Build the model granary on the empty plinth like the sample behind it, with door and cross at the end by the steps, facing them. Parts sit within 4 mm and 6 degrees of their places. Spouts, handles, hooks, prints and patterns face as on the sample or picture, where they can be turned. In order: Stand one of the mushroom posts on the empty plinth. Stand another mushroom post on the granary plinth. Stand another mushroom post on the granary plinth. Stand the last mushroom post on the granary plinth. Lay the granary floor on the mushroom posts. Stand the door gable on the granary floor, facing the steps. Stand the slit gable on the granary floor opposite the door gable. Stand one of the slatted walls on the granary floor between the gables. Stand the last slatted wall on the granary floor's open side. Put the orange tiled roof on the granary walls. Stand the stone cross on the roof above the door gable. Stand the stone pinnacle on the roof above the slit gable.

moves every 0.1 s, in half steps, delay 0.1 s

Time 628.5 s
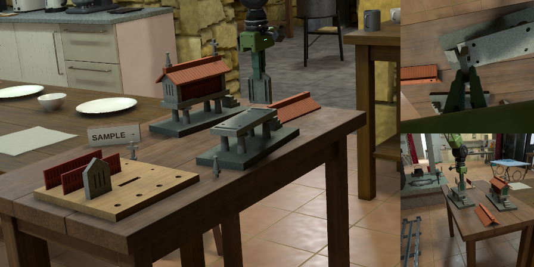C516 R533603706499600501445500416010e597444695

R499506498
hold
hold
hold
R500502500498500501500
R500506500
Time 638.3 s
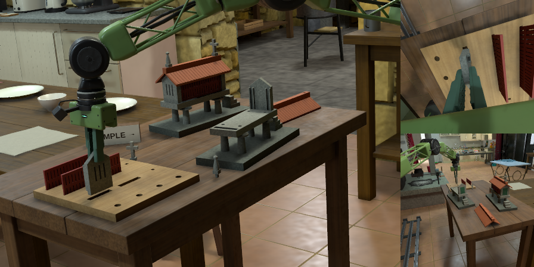C516 R431620611495600495425500567010e542528639

R556462539499532498500
R566466547499536498500
R566472547502538499500
R568476547502538499500
R568476547500536500500
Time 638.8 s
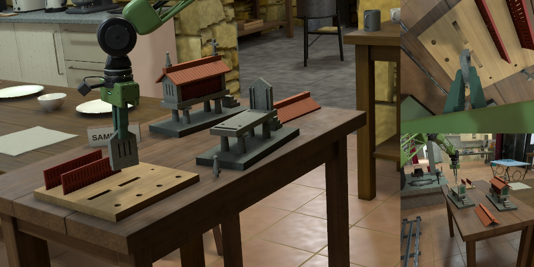C516 R448611624493600497453500588010e554497646

R568480550499536498500
R568480550500538497500
R568482550502538499500
R568482547502536499500
R568480547500536500500
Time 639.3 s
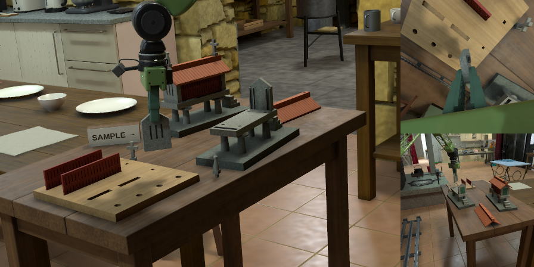C516 R467606637493600499486500599010e566477654

R568482550499538498500
R568482550499538498500
R570484549502536499500
R570482549502536499500
R570484549500536500500
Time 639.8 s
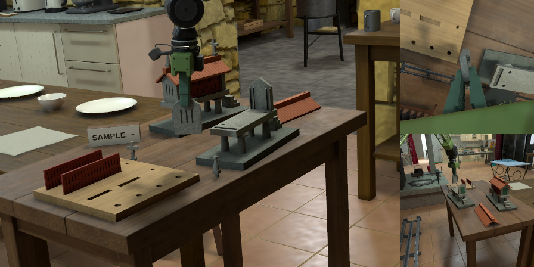C516 R484602649493600501518500598010e575465659

R568488550499536498500
R568492547500536497500
R566502547502536499500
R558510540500532500500
R536518524500518500500
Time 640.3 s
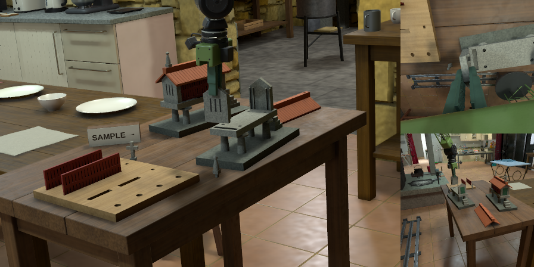C516 R502600663494600503550500587010e585453666

R513522510502506499500
R503516503
hold
hold
hold
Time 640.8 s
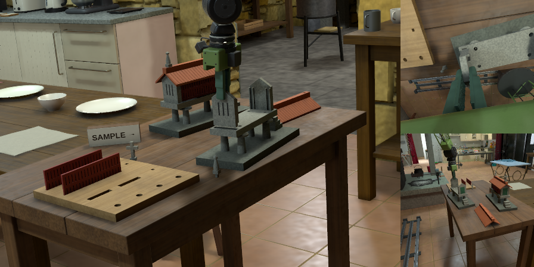C516 R506604665494600504555500584010e585453668

hold
R499502498500502500500
R499504498
R499506498
R500508500
R500510500
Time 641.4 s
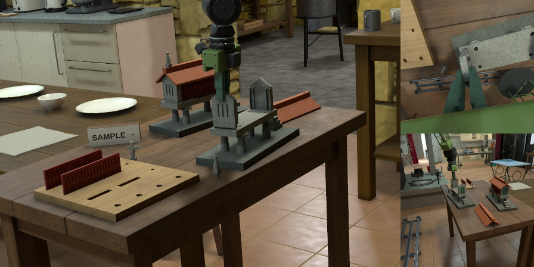C516 R505605665494600504555500583010e584454668

R500508500
R500508500
R500508500
hold
hold
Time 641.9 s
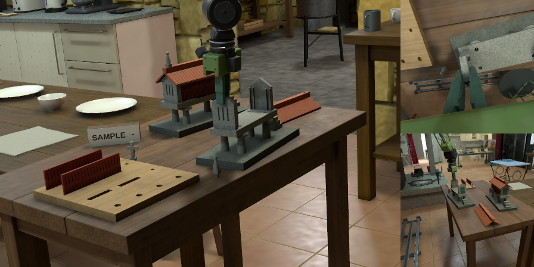C516 R505607665494600504555500583010e583455668

R499502498500500500515
hold
hold
hold
hold
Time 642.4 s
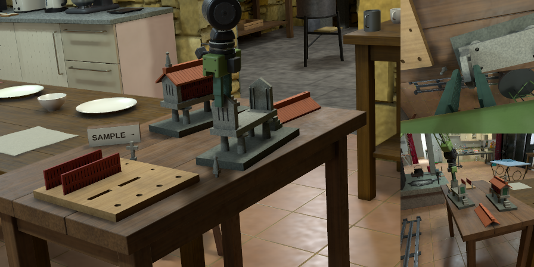C516 R505607665494600504555500583026e583455667

hold
R501486502
R500472500
R499456498
R492452496500498500500
R470464489500486500500
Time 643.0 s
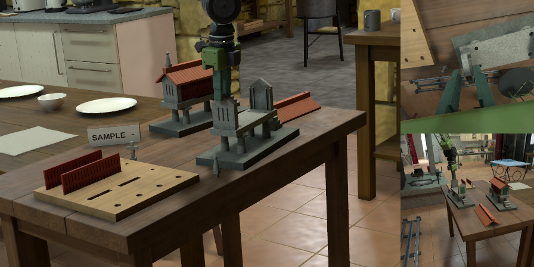C516 R505602664494600504555500583026e586452668

R446486480500472500500
R430506473500466500500
R426510471500464500500
R425518469500462500500
R423522471498462501500
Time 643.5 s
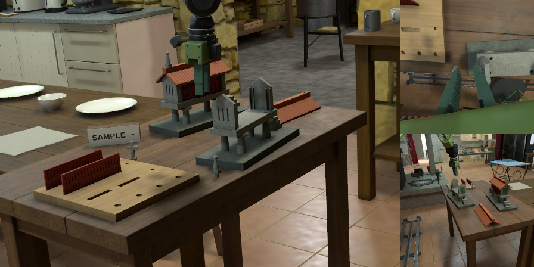C516 R491598659494600503534500594026e581458665

R423524471498462501500
R424524472500462500500
R426526471500462500500
R426524471498462501500
R426526471500462503500
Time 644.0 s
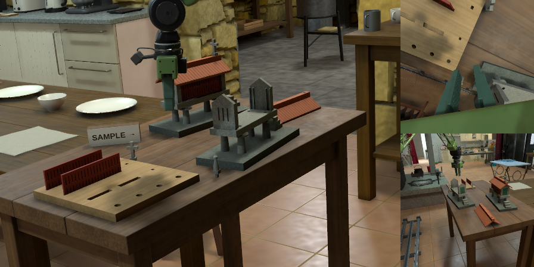C516 R470604651494600500498500600026e567473661

R426526471501462502500
R426526471500462500500
R426526471498464501500
R426526471498464501500
R426526471500462503500
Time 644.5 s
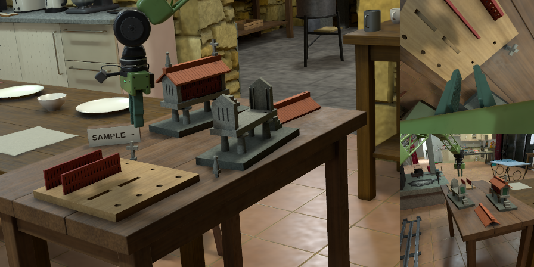C516 R448612642494600497459501591026e552498657

R426530471501462502500
R427528472500462500500
R427530472498464501500
R433532476498466501500
R452528480501476502500
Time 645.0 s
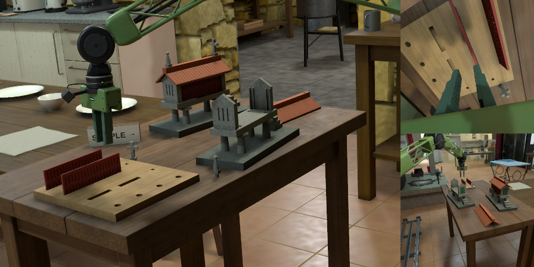C516 R428620634496600495430501571026e540529653

R473524489501486502500
R488510495
hold
hold
hold
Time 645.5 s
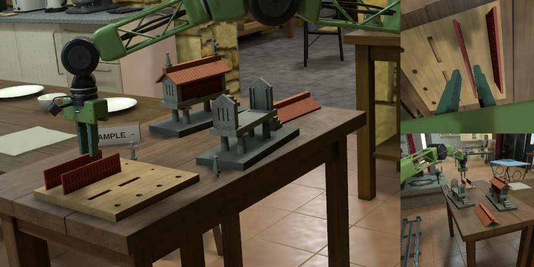C516 R422624632496600495423500564026e537538652

R500512500
R500524500
R499538498
R499546498
R500540500
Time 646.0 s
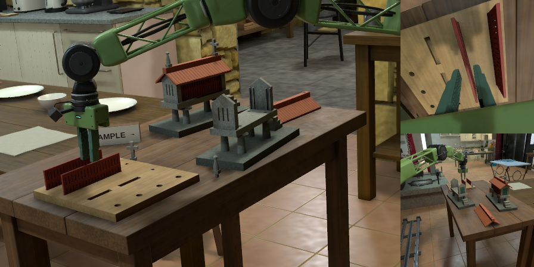C516 R422628632496600495423500564026e537540652

R500524500
R500510500498500501500
hold
hold
hold
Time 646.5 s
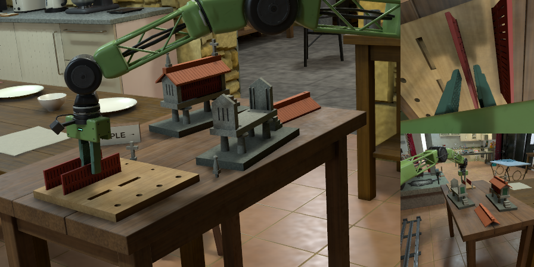C516 R422635632495600494424500564026e536543652

R500500500500500500475
hold
hold
hold
hold
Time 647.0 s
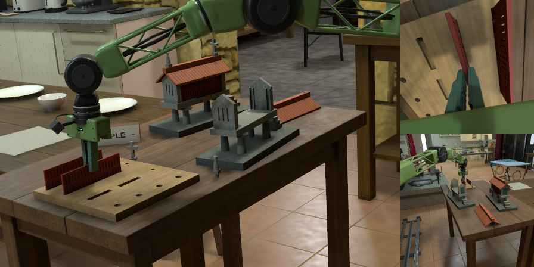C516 R422634632495600494424500564005e536543652

hold
hold
hold
R500488500
R500476500
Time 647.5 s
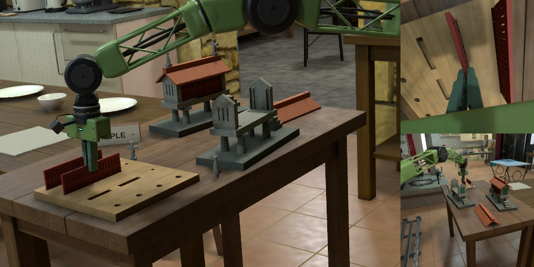C516 R422634632495600494424500564004e536543652

R503466500
R507460502
R526452512
R545448522500498500500
R563444531
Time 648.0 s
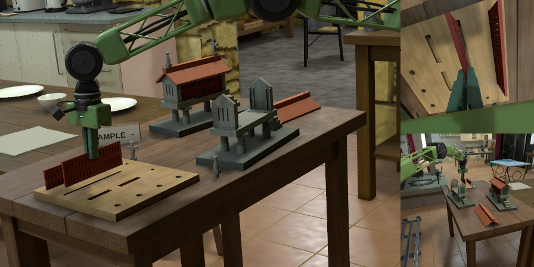C516 R425626633495600494424500564004e539533653

R572450533500498497500
R578454536500496497500
R583454540
R586454543500498500500
R586456540
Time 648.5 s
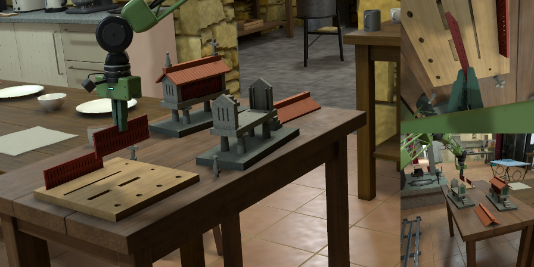C516 R447611644495600494422500562004e554493660

R586458540500498497500
R586458540500496497500
R586458543
R586458540502498499500
R586458540502496499500
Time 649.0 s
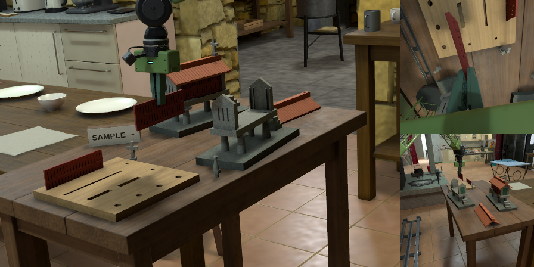C516 R468601654495600494420500561004e567473665

R586458540
R586458543499498498500
R584458541499498498500
R586458540
R587460542502496499500
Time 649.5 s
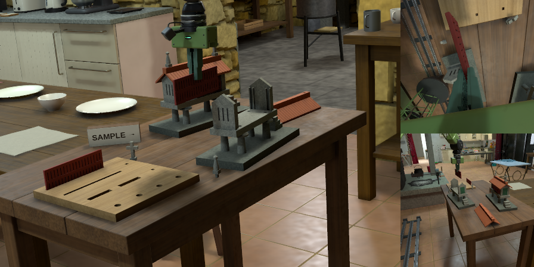C516 R492589665495600494419500559004e584453672

R587464542
R590472542500498497500
R586486543499498498500
R580502540
R560528528502498499500
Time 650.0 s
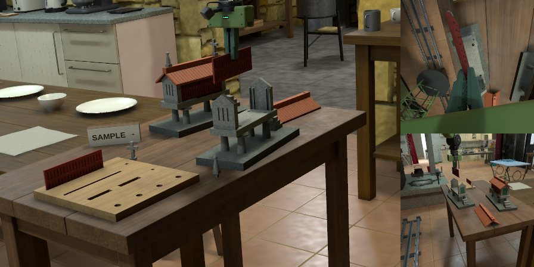C516 R516581676496600494418500557004e602438679

R533550514502498499500
R509552505
R503538503
R500518500
R500506500
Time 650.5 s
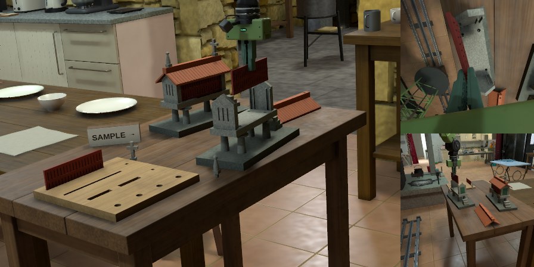C516 R525591681496600494417500556004e601439681

hold
R500500500
hold
R500502500
R500504500499498498500
R500506500
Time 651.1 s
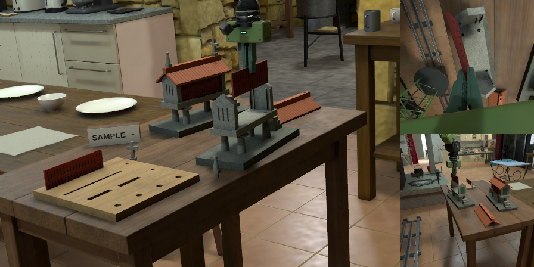C516 R525592681496600494417500556004e600440681

R500508500
R500510500
R500510500
R500510500
R500508500
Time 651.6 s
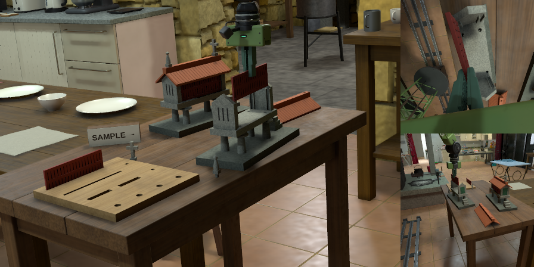C516 R525595681497600493416501555004e599441681

R500510500
R500510500
R500508500
R500508500
hold
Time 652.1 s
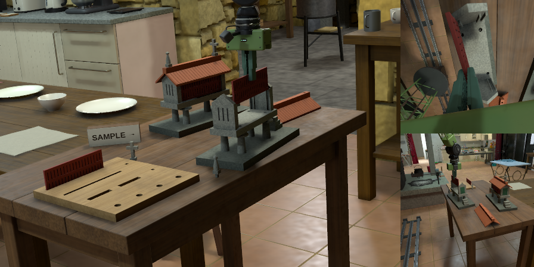C516 R524597681497600493416501555004e597443682

R500502500
hold
hold
R500510500
R500520500
R500530500
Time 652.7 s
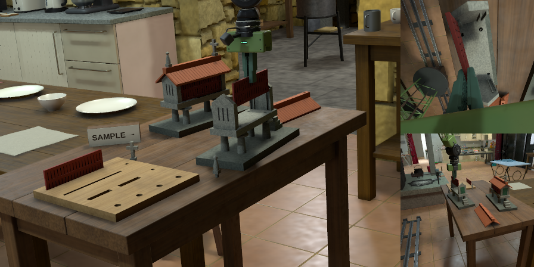C516 R525599681497600493416501555004e596443682

R500534500
R500538500
R500538500
R500534500
R500528500
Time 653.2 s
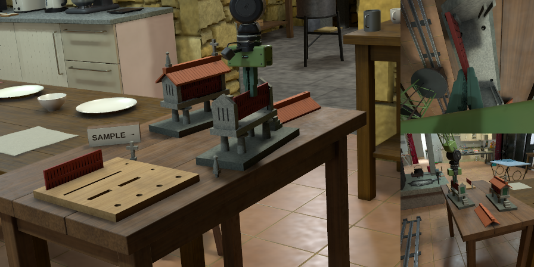C516 R525609681497600493416501555004e590448682

R500518500
R500510500
hold
hold
R500500500
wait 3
R500500500500500500514
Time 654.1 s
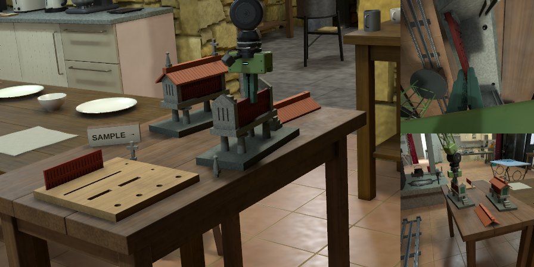C516 R524612681497600493416501555004e587451682

hold
hold
hold
hold
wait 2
R500490500500500500508
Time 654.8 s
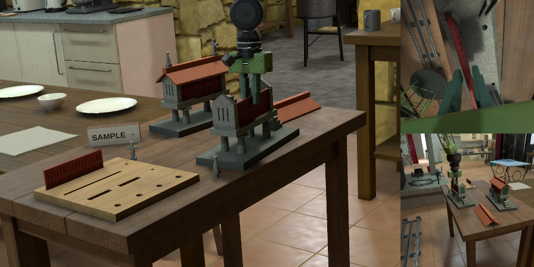C516 R524612681497600493416501555020e587451682

R500474500
R499450498498500501500
R489432496
R464430488498502501500
R435440479497504503500
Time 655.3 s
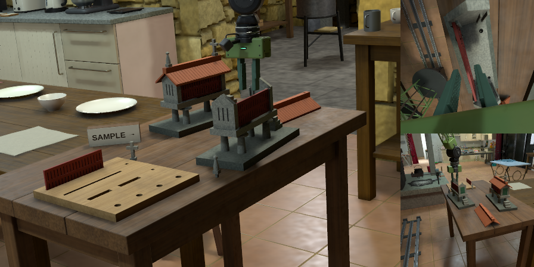C516 R523600680496600493417501555028e593445682

R413464471495502504500
R402486467495502504500
R399506467497504503500
R399516467498504504500
R399522467497502505500
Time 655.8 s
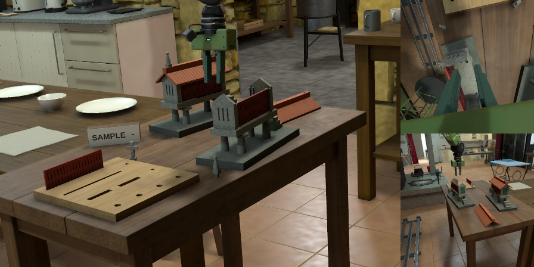C516 R495595671493599490419500558028e584453677

R401526466495502504500
R402526467495502504500
R402526467497502505500
R399526467497504505500
R399526467495504504500
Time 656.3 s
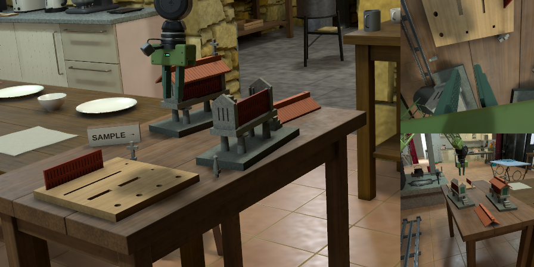C516 R471601663490599487420500559028e571467674

R399528467495502504500
R400528469497502505500
R402526467497504505500
R402526467494504505500
R399528467
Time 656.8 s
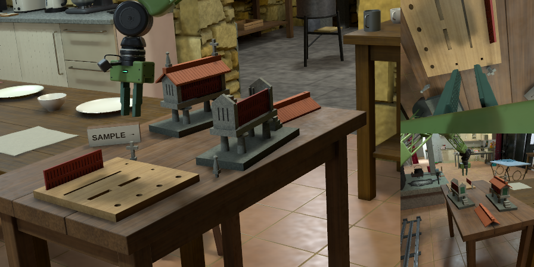C516 R444608653487598484421500562028e556489669

R399530467497502505500
R405532468497502505500
R410532471495502504500
R420536476495502504500
R429538478495504504500
